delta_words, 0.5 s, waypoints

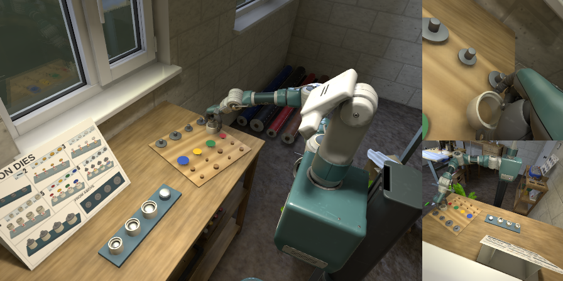R 58 850 1107, 1 100 0, -74 0 68, 40, tips 15 9 124, 15 85 125, 7 43 74, -10 40 66, -21 39 60. Base. Camera 889, 4 65 76, 100 -6 0

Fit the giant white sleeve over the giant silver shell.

R away 1 close 19t501516499i502483499m500500497r500500497l501500497 B500500500
